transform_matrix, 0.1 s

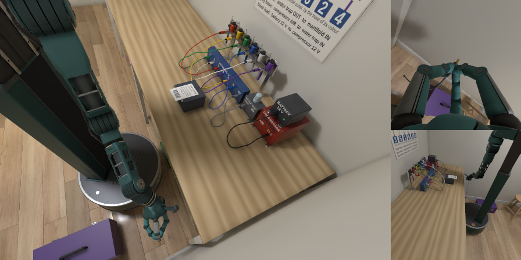R 364 -398 590, 23 -77 -60, -70 -56 45, 0, tips 0 -10 149, 0 0 145, -10 6 150. Base. Camera 441 -419 1432, 3 55 -84, 99 9 9
matrix: 0.682 -0.696 0.226 0.364 -0.312 -0.556 -0.770 -0.398 0.662 0.454 -0.596 0.590; gripper: 0.000; thumb: 0.000 -0.010 0.149; index: 0.000 0.000 0.145; middle: -0.010 0.006 0.150
base: 0.000 0.000 0.000

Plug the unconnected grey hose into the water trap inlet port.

gripper: 0.021; thumb: 0.000 0.011 0.136; index: -0.020 -0.012 0.127; middle: 0.019 -0.011 0.125
